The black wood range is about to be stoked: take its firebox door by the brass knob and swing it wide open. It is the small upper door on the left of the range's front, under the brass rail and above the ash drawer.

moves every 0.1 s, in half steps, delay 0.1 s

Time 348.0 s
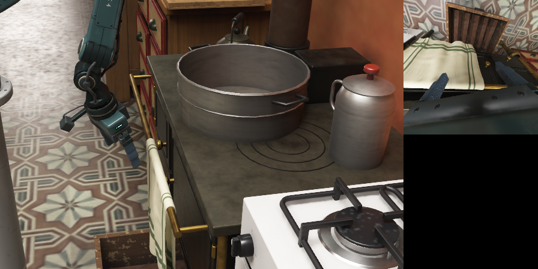C529 R455670521526594520440499580110

hold
R495502503498496500500
R490506508496488499500
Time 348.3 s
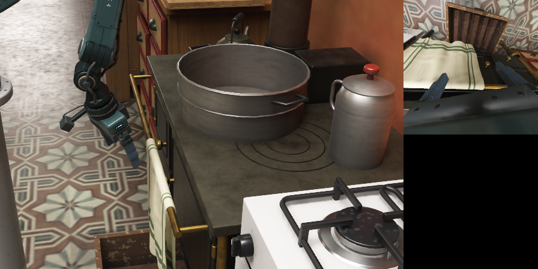C529 R455670521526594520440499580110

R480512516492474500500
R468520524486458499495
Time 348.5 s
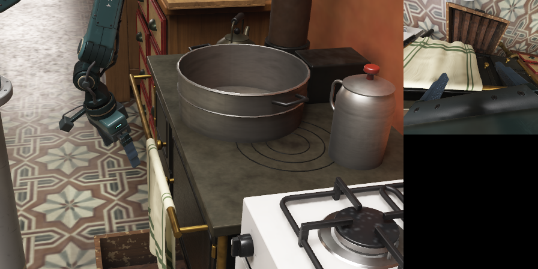C529 R454671522525595520437501577110

R458528534478438498500
R449534541473418494493
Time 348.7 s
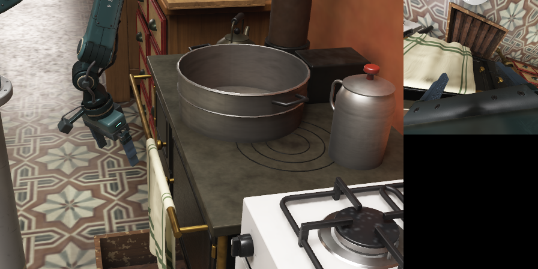C529 R450673525523596519426505567110

R448534542469404490500
R455532540470398488497
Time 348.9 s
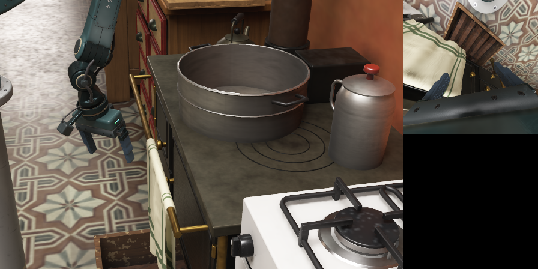C529 R446677529520597515410512542103

R464528537470398486500
R474526536471400484497
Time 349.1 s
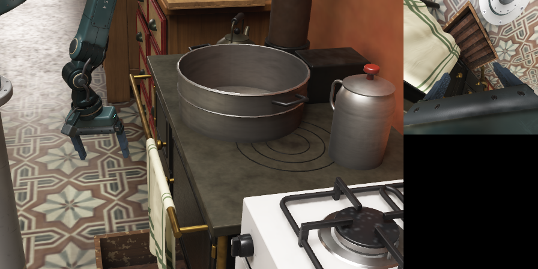C529 R441680532519597512402519507100

R483522535471400480500
R490522539472400478497
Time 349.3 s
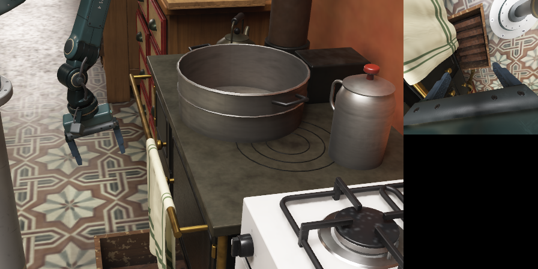C529 R439682536521597510407523473097

R494518542472402478500
R499516543472404478497
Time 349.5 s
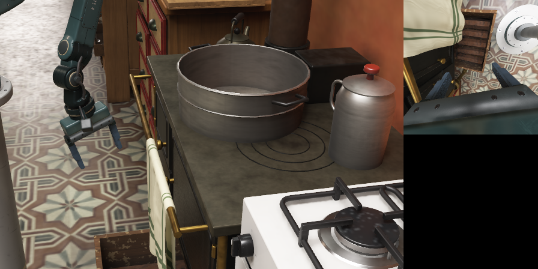C529 R438684540526596508423526441094

R505514546472404476500
R506512548473406474497
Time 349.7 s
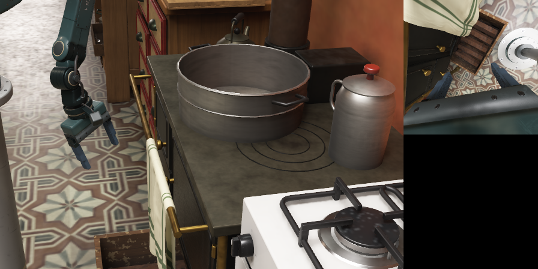C529 R438686544530595508448524418091

R508510551471408472500
R510510553470410469497
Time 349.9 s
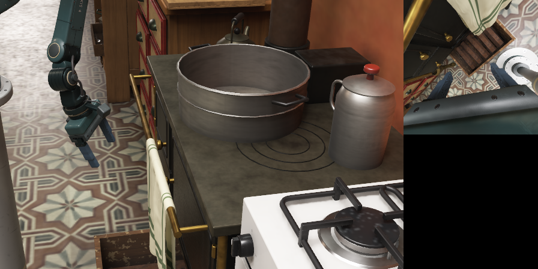C529 R439687549536593510479519404088

R513510556468410469500
R513510556468412469496
